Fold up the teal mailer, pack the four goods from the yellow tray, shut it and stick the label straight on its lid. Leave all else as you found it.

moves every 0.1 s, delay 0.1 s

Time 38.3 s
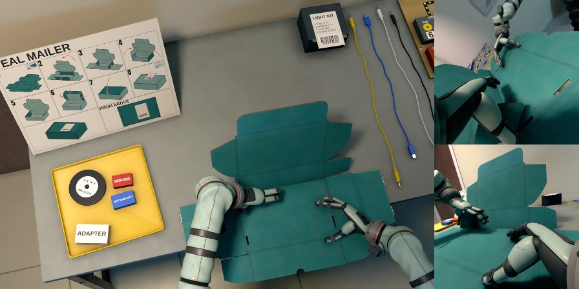C569 R568830322416553489479487597081t517493603i518589604m503590605e642805239 L521825334500599511402502478081t513531589i518390589m503389590e485786256

hold
hold
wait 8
L495501506496501500500
L490504513493502500500
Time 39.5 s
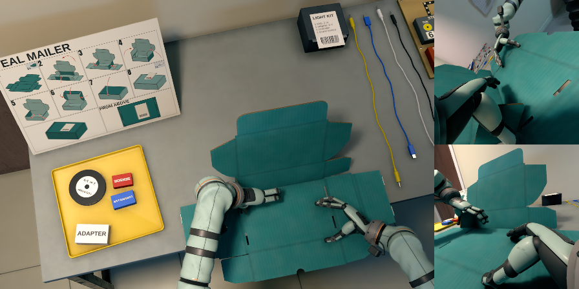C569 R568830322416553489479487597081t517493603i518589604m503590605e642805239 L521825334500599511402502478081t513531589i518390589m503389590e485787256

Rm495483501 L490506514493502499500
L491507510495501499500
L494508502499501500500
L498508494503500501500
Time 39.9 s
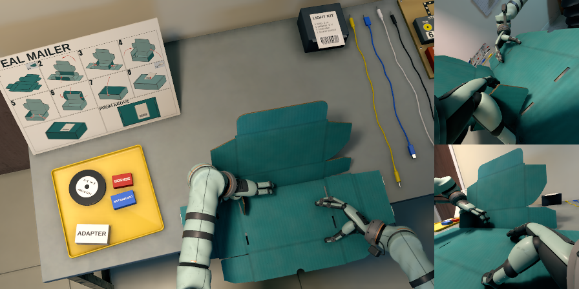C569 R568830322416553489479487597081t517492603i518589604m504590605e642805239 L517828339501600501402502481081t513531589i518390589m503389590e487778265

L500506490506500502500
Rt487503499 L500504488509500502500
L500504488510500501500
L500506489509500501500
